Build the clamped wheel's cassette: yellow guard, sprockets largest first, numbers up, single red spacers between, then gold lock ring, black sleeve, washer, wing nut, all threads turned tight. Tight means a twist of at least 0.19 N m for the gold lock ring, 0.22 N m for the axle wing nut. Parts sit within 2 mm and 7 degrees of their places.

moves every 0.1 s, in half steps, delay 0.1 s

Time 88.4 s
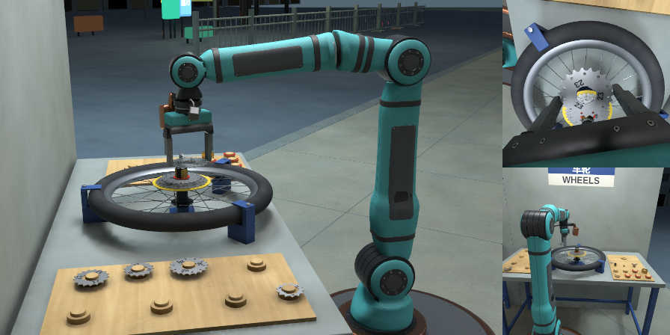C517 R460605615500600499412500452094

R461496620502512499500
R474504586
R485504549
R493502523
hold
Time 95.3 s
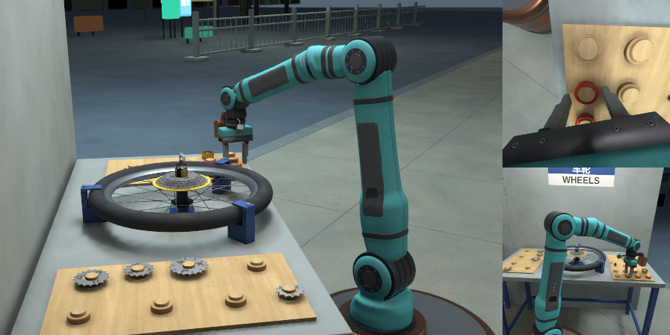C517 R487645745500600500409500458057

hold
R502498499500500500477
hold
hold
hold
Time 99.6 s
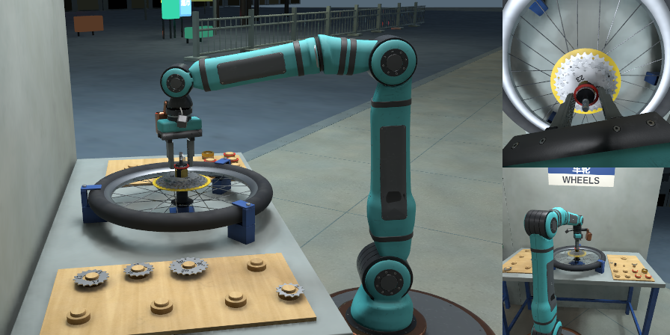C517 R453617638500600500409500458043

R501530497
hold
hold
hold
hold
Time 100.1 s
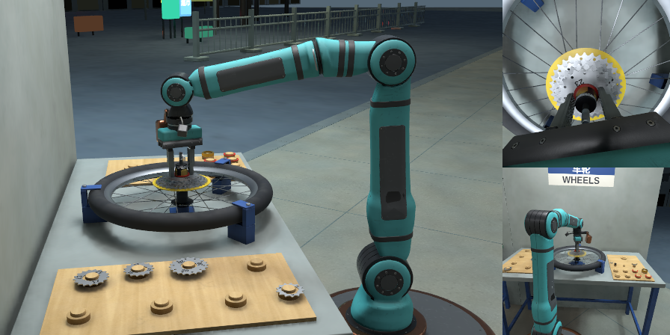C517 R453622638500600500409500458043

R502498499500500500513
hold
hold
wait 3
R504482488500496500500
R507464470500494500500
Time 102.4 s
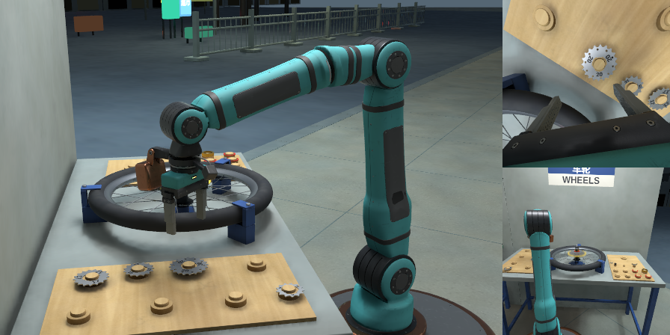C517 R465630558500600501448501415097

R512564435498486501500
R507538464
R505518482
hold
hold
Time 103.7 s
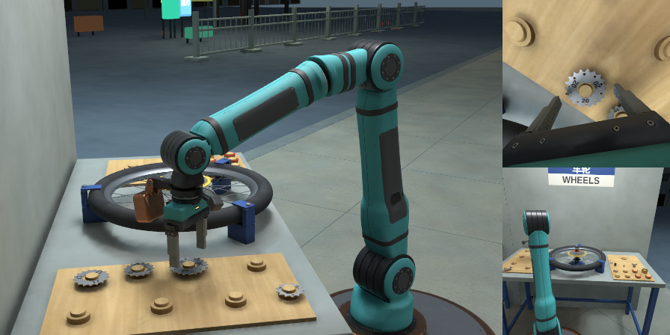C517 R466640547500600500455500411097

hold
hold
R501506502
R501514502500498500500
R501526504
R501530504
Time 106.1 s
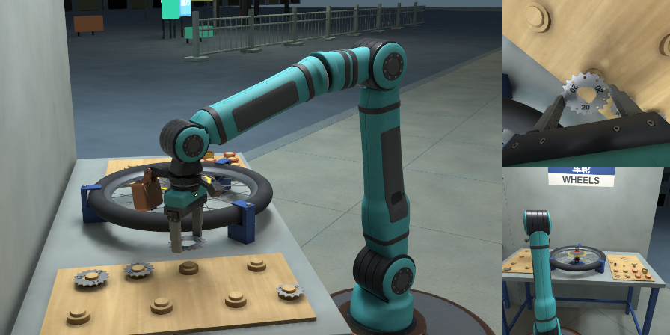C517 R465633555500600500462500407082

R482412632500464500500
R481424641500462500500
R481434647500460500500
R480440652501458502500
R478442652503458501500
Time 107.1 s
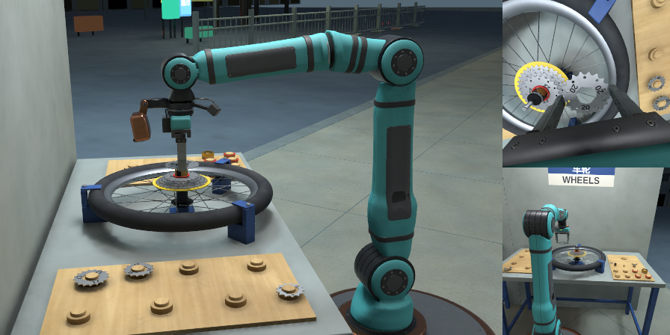C517 R457605611500600499515499401082

R482494637500462500500
R485506610501470502500
R490510579503478501500
R493508544
hold
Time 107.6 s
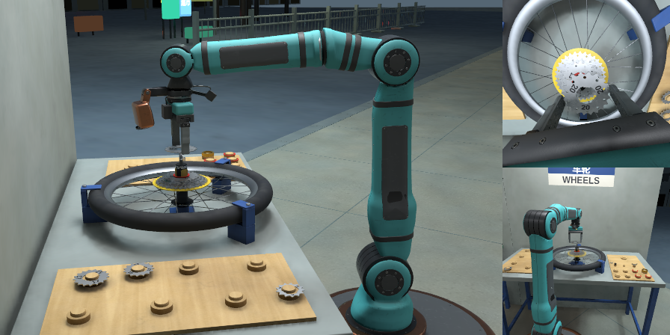C517 R453603636500600499539499408082

R500500506
hold
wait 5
R503498497
hold
hold
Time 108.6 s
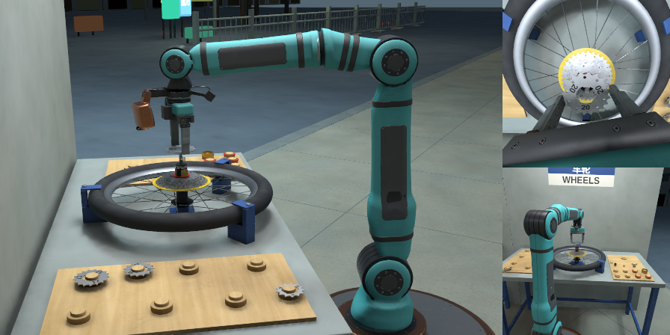C517 R453604639500600500541500409082

hold
hold
R504510499
R504524499
R504542499
R502552499
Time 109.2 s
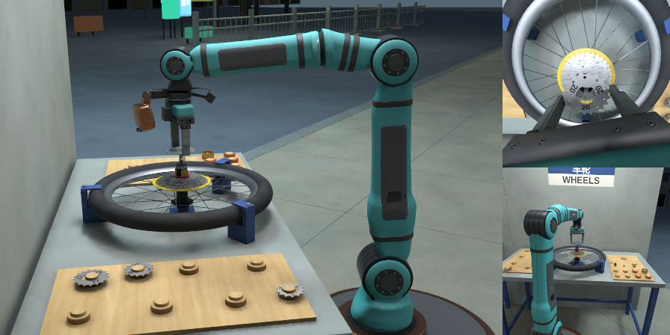C517 R453606638500600500541500409082

R502554499
R502550499
R502546499
R502542499
R502536499
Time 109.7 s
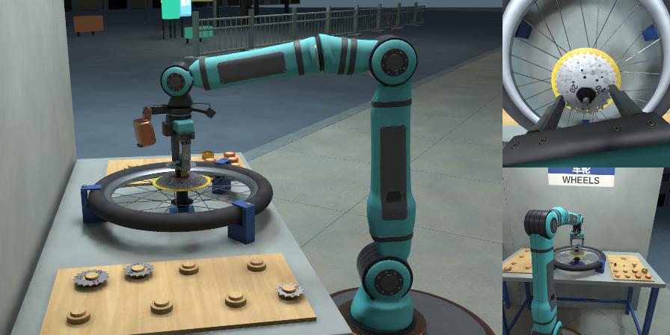C517 R453616638500600500541500409082

R504528499
hold
hold
R502500499
hold
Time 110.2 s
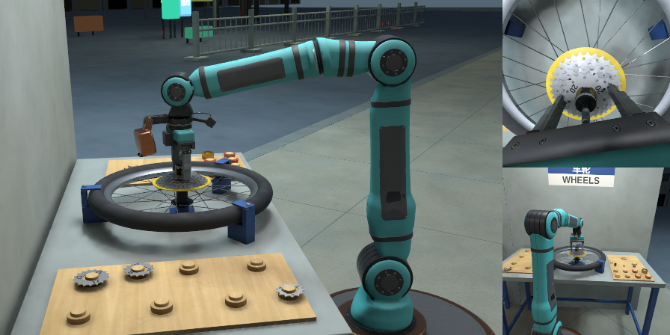C517 R453622638500600500541500409082

hold
R502498499500500500513
hold
hold
hold
hold
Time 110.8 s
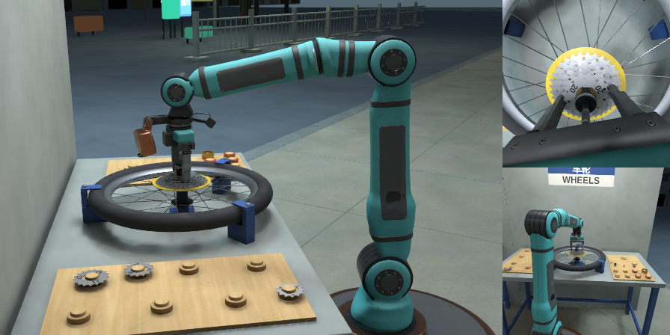C517 R453622638500600500541500409082

hold
hold
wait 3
R502476506
R503452516
R506422538
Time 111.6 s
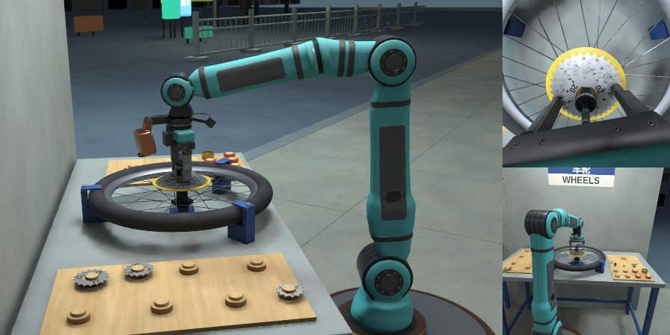C517 R453622638500600500541500409095

R507408561
R510418589
R511444612
R514484632500498500500
R516514644500498500462
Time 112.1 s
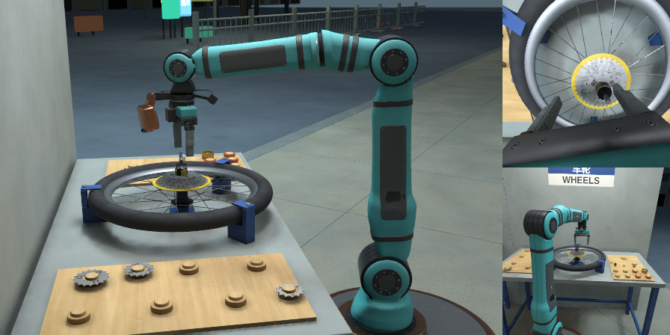C517 R454607651500600500541500409095

R516536653
R517546656
R518550658
R516550659
R516552659
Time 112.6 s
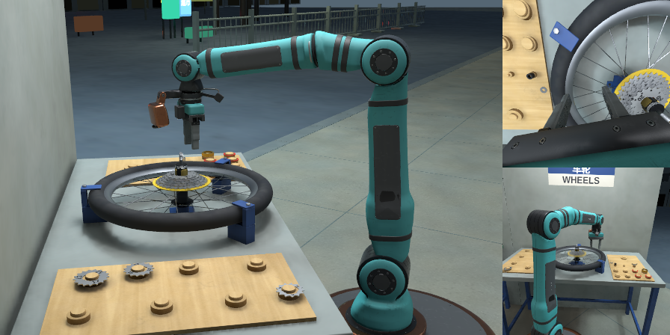C517 R457613680500600499542499409057

R516552659
R518552658
R519552660
R516552659
R516552659
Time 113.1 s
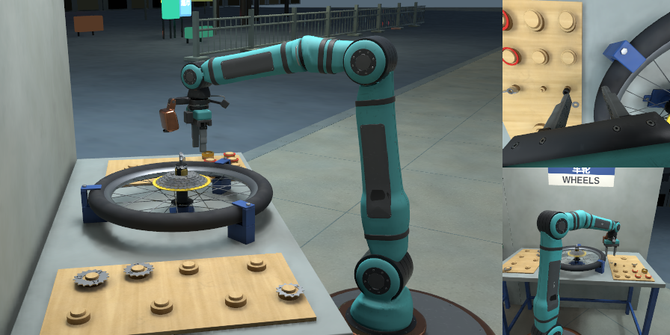C517 R459623712500600499542499409057

R516552659502498499500
R517552656
R516552653
R515550642
R513538616
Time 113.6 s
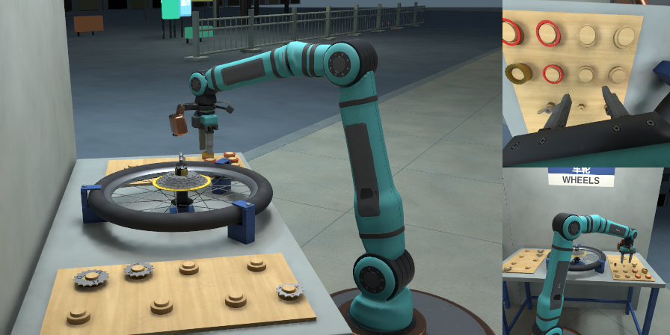C517 R462634743500600499542499409057

R510528583
R507514546
hold
hold
hold
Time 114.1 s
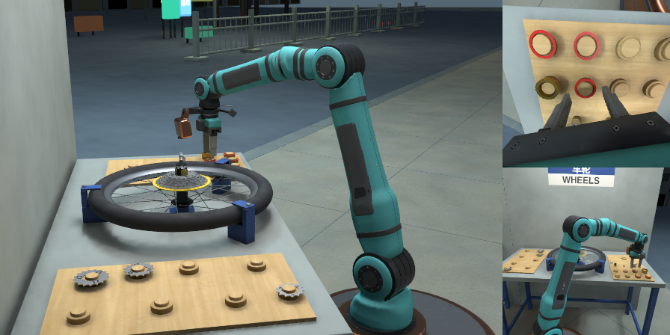C517 R464640759500600499542499409057

hold
R502506499
R502514499
R502526499
R501532497
R501528497
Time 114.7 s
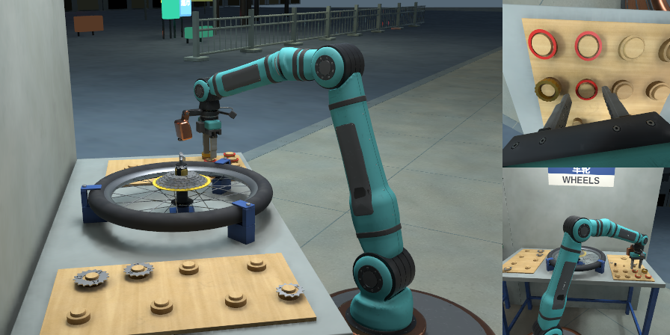C517 R464642760500600500542500409057

R501520497
R502510499
hold
hold
R502498499500500500477
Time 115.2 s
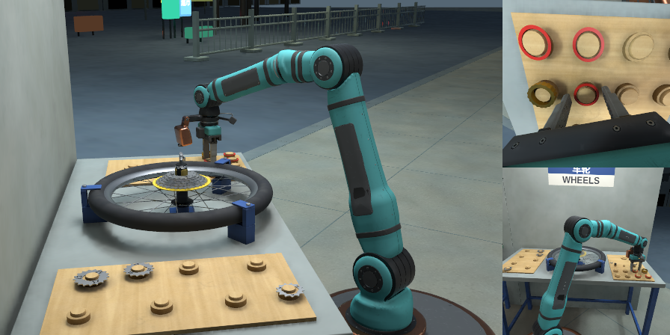C517 R464646760500600500542500409057

hold
hold
hold
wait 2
R503478495
R501458489
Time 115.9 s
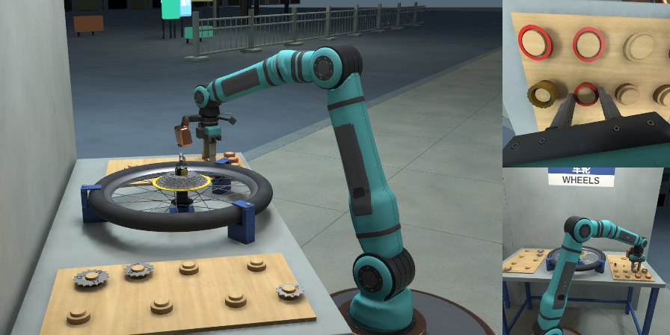C517 R464646760500600500542500409043

R498436463
R497424432
R493424395
R491432368
R489438352
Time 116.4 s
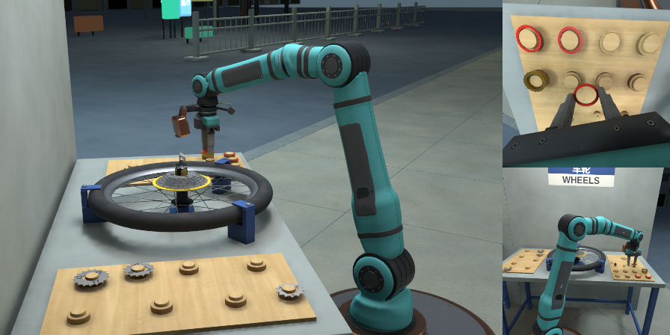C517 R463634749500600500542500409043

R489442344
R488442342
R490444341
R490444341
R488444342
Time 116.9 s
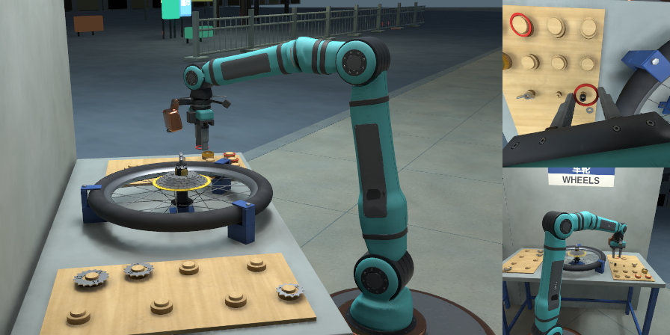C517 R460623718500600500542500409043

R488444342
R488444342
R490444341
R490444341
R490444341
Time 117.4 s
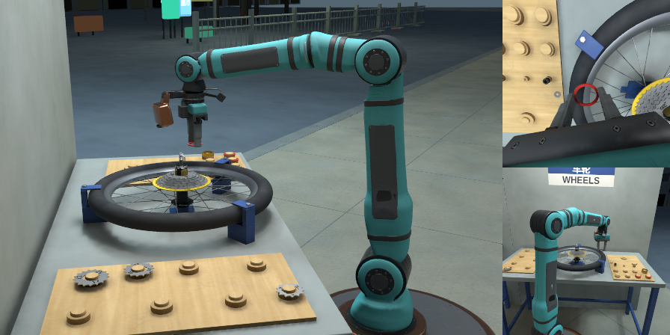C517 R457613687500600500542500409043

R488444342
R488448342
R488452342
R489468350
R491486364
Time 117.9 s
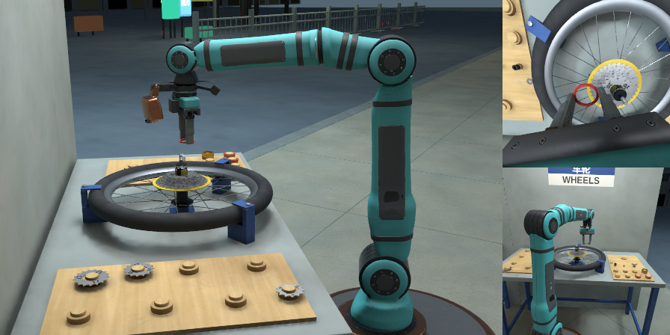C517 R455603656500600500542500409043

R492504393
R494512424
R496510457
R499506479
hold
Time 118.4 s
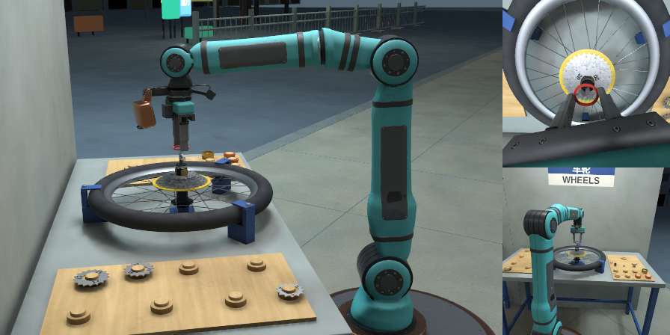C517 R453603639500600500542500409043

hold
hold
R502510499
R502524499
R502542499
R502554499
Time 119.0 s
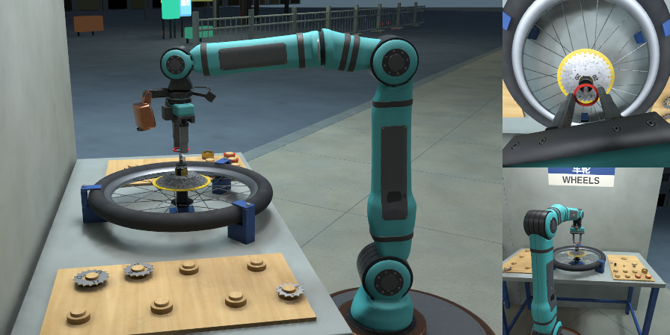C517 R453605638500600500542500409043

R502556499
R502552499
R502546499
R502540499
R502532499
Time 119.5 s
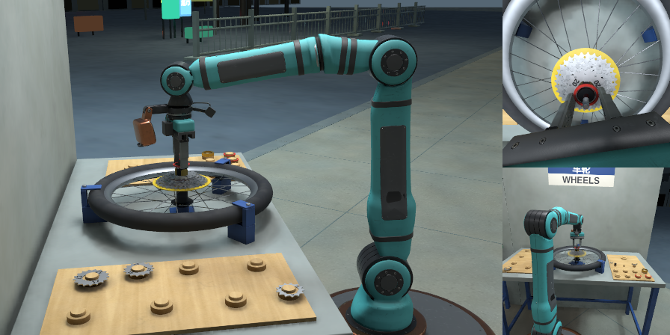C517 R453616638500600500542500409043

R502524499
hold
hold
hold
hold
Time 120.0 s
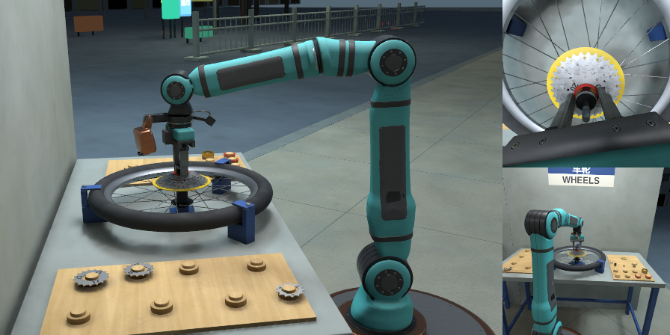C517 R453621638500600500542500409043

R502498499500500500513
hold
hold
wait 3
R502476499
R501452497
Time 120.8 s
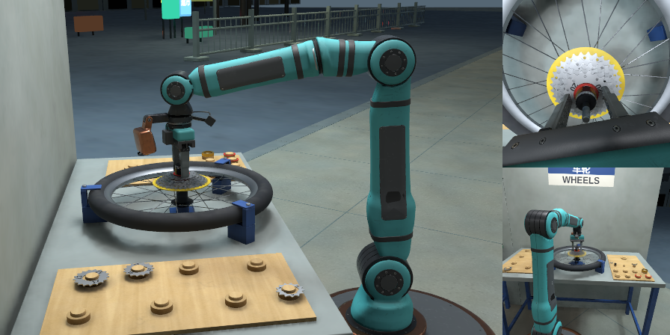C517 R453621638500600500542500409056

R498428486501496502500
R491422467501492502500
R479450429500482500500
R465484392500472500500
R455518363500464500500
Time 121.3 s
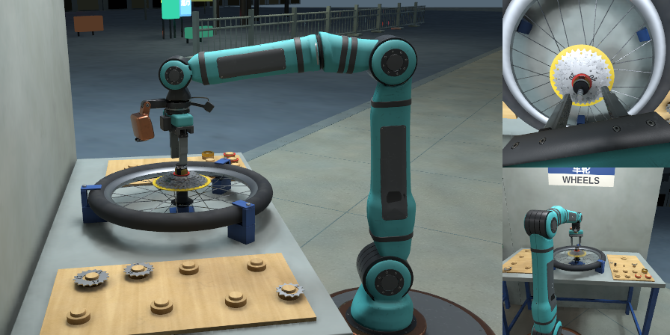C517 R451610634500600500546500411056

R450534348500460500529
R448540342500458500500
R448542340500458500500
R448544340498458501500
R448544340498458501500
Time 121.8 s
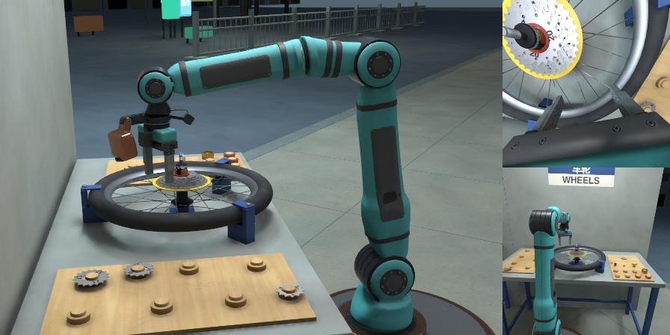C517 R441615605500600501568500426085

R448544340498458501500
R448546340498458501500
R448550342498460501500
R448554342498460501500
R449556344498460501500
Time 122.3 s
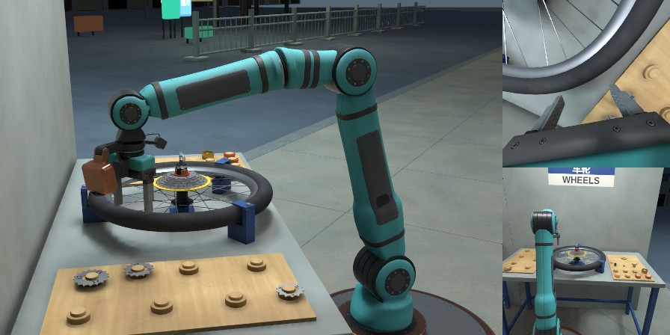C517 R431625574500600501586500448085

R450558346500460500500
R451556350500460500500
R454554359498462501500
R463544386498470501500
R473530418498478501500
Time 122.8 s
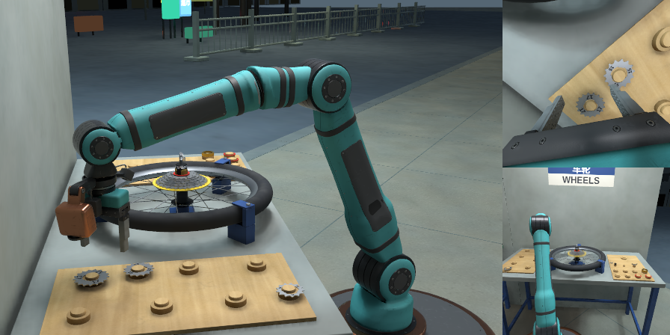C517 R420636544500600501596500473085

R484516452
hold
hold
hold
hold
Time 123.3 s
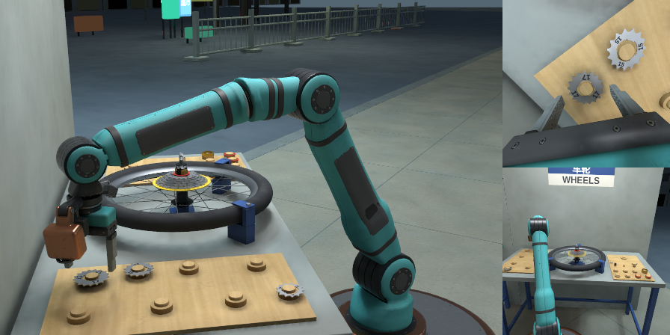C517 R417640533500600500599500483085

hold
hold
R499496504
hold
hold
R501496504
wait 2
R501506502500498500500
R501514502
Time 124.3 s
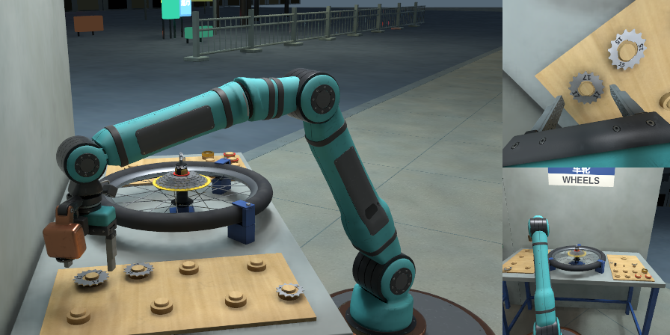C517 R416640533500600500599500483085

R501524502
R503530503
R503526503
R503520503
R501510502
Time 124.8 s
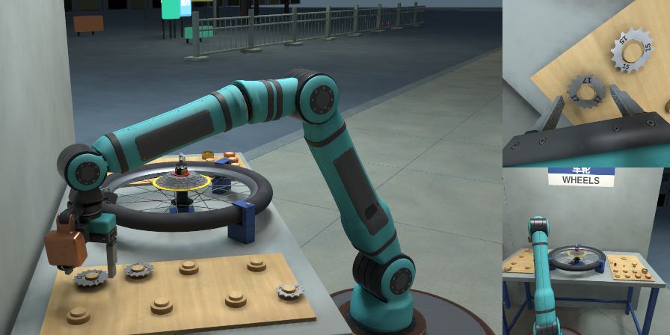C517 R416645533500600500599500484085

R501504502
hold
R501498502500500500477
hold
hold
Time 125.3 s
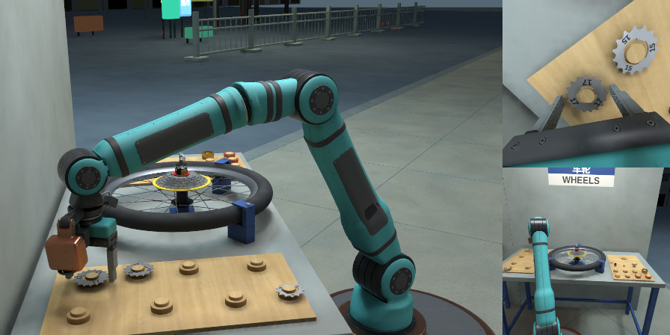C517 R416647533500600500599500484078

hold
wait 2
R503478503
R506458511
R514432535
R524420566498498501500
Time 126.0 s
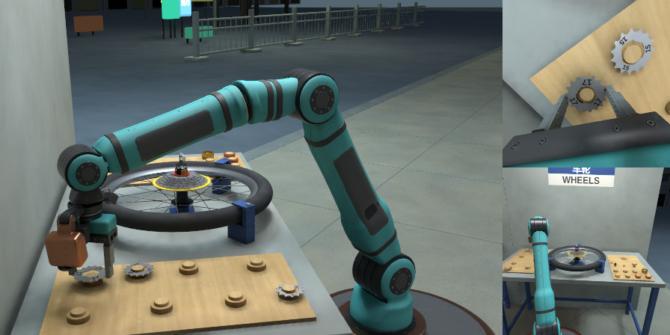C517 R417643534500600500599500484071

R535418600
R544424627500498500500
R548430640500498500500
R550434648
R553436649502496499500
